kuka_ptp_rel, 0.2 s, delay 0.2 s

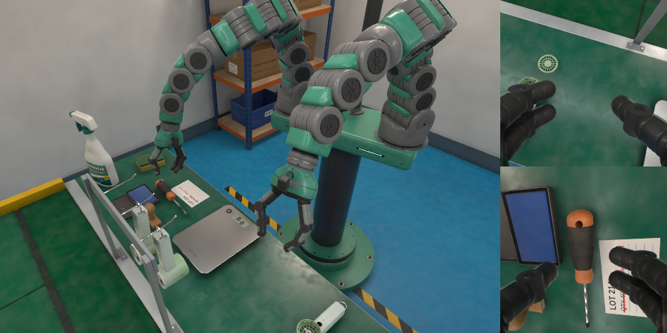R joints 40 9 -30 23 70 16 147, 642 -387 89, 25 -8 -97, -93 27 -26, 44, tips 0 -31 145, 12 30 147, -12 30 147. L joints -35 10 23 18 120 -14 -57, 805 126 241, 57 1 -82, 1 -100 0, 47, tips 0 33 145, 12 -32 147, -12 -32 147. Camera 1198 333 756, -66 -45 -61, -56 83 -1

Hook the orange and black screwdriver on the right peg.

R: PTP_REL {A1 -0.19, A2 0.58, A3 -0.05, A4 -0.15, A5 -0.07, A6 -0.50, A7 0.53}
L: GRIP(47.0)
